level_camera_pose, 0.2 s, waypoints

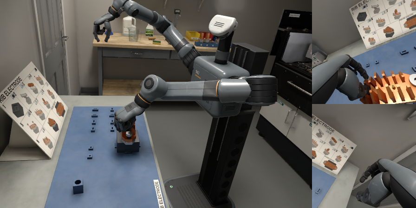R -258 274 1238, 1 100 0, -100 1 -3, 11, tips 17 27 123, 25 66 125, 6 44 75, -13 40 66. L -79 521 782, -1 99 14, 90 -5 44, 5, tips 16 -32 123, 25 -63 125, 6 -45 64, -13 -42 57. Base. Camera 650, 4 45 89, 100 -9 0
R435568559501600500400501497011t500500500i500500500m500500500r500500500 L480630446499599514590495544005t500500500i500500500m500500500r500500500 B500500500

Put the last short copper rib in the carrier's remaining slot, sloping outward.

R435568559501600500400500497012 L480630445499599514590495543007t500502500i500499500
